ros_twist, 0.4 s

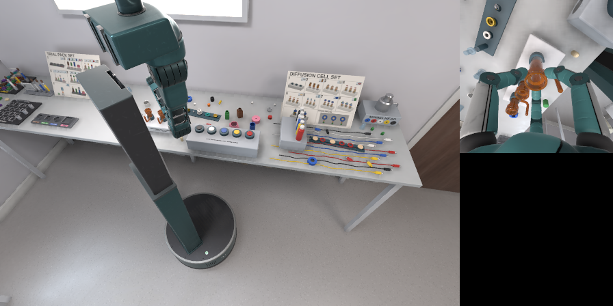R 189 366 157, 2 1 -100, -80 -60 -2, 33, tips 0 -25 152, 21 12 152, -21 12 151. Base. Camera -168 -629 986, 37 49 -79, 77 -64 -3

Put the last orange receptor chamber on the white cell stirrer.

twist: {linear: {x: 0.000, y: -0.001, z: -0.032}, angular: {x: 0.00, y: 0.00, z: 0.00}}
gripper: {position: 0.018}
thumb: {thumb_x: 0.000, thumb_y: 0.000, thumb_z: 0.000}
index: {index_x: 0.000, index_y: 0.000, index_z: 0.000}
middle: {middle_x: -0.002, middle_y: 0.000, middle_z: 0.000}
cmd_vel: {linear: {x: 0.000, y: 0.000}, angular: {z: 0.000}}
